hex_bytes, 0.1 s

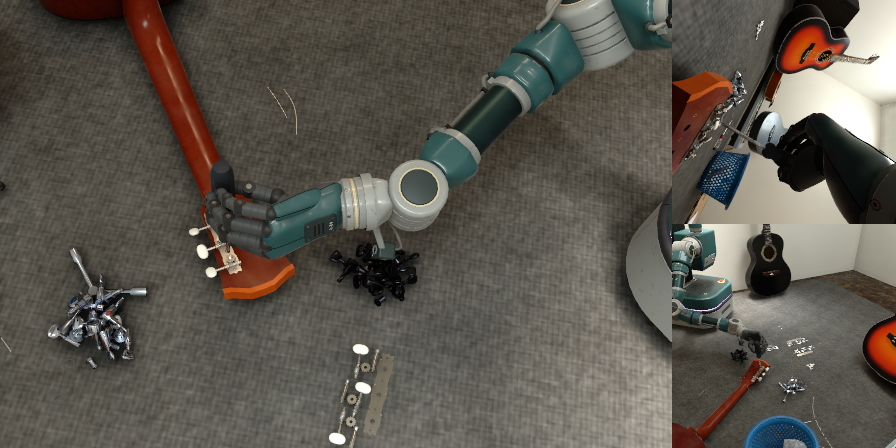R -62 841 461, -87 17 47, -49 -13 -86, 19, tips 5 28 123, 21 61 125, 4 63 126, -12 63 123, -27 63 109. Camera 1004, 7 88 46, 100 -8 0

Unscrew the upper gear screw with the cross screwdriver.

8008188049F27FA802F5C800800800800800800800800800800800800800800800
